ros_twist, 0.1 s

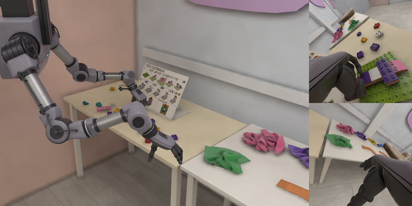R 592 -425 195, 0 0 -100, 100 0 0, 96, tips 15 -12 123, 26 105 124, 5 106 125, -16 106 122, -40 102 103. L 544 396 26, 1 4 -100, -70 71 2, 5, tips 16 -32 108, 22 -60 109, 5 -43 75, -11 -40 66, -27 -38 59. Base. Camera 426 -1459 910, 11 91 -41, 99 -12 1

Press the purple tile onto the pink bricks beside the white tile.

right_twist: {linear: {x: 0.000, y: 0.000, z: 0.000}, angular: {x: 0.00, y: 0.00, z: 0.00}}
right_gripper: {position: 0.096}
right_thumb: {thumb_x: 0.000, thumb_y: 0.000, thumb_z: 0.000}
right_index: {index_x: 0.000, index_y: 0.000, index_z: 0.000}
right_middle: {middle_x: 0.000, middle_y: 0.000, middle_z: 0.000}
right_ring: {ring_x: 0.000, ring_y: 0.000, ring_z: 0.000}
right_little: {little_x: 0.000, little_y: 0.000, little_z: 0.000}
left_twist: {linear: {x: 0.000, y: 0.000, z: -0.020}, angular: {x: 0.00, y: 0.00, z: 0.00}}
left_gripper: {position: 0.005}
left_thumb: {thumb_x: 0.000, thumb_y: 0.000, thumb_z: 0.000}
left_index: {index_x: 0.000, index_y: 0.000, index_z: 0.000}
left_middle: {middle_x: 0.000, middle_y: 0.000, middle_z: 0.000}
left_ring: {ring_x: 0.000, ring_y: 0.000, ring_z: 0.000}
left_little: {little_x: 0.000, little_y: 0.000, little_z: 0.000}
cmd_vel: {linear: {x: 0.000, y: 0.000}, angular: {z: 0.00}}
